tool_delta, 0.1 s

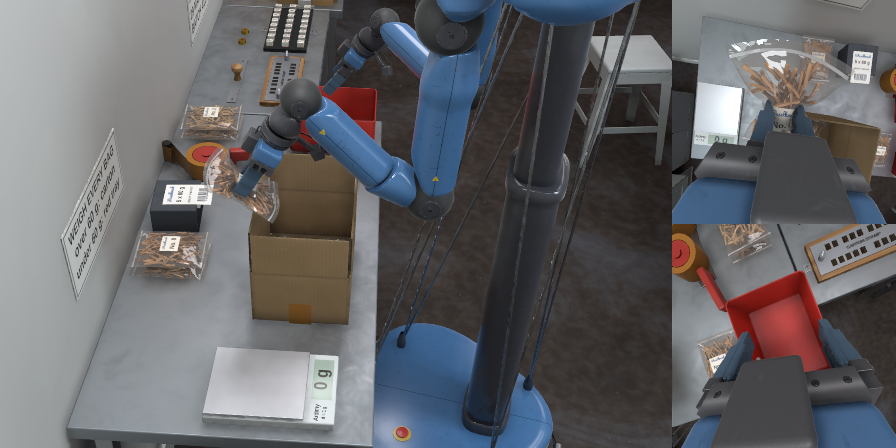R 20 1137 1953, -55 82 15, 26 0 97, 94. L -155 973 1275, -49 87 3, 8 1 100, 28. Base. Camera 2112, 1 64 77, 100 -2 0

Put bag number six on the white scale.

R500500500 L484435515510495502499 B500500500
